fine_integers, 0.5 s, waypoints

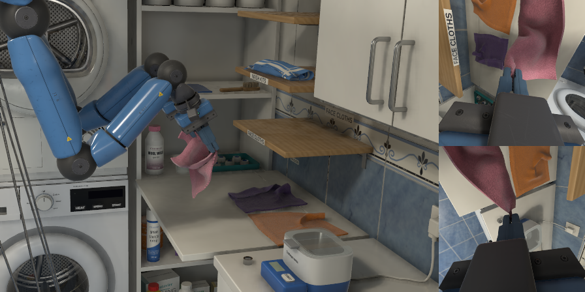R 533 -212 277, 50 -2 -86, 86 -3 51, 3. L 540 -36 277, 50 -1 -86, -86 4 -50, 7. Base. Camera -5 -1656 677, 35 90 -25, 94 -35 3
53324,-21233,27708,19562,18791,5058,285,54043,-3632,27689,-18891,19622,-5195,653,0,0,0

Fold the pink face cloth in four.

54159,-20977,27333,19598,18836,4954,534,54883,-3395,27311,-18964,19655,-5199,720,471,141,3
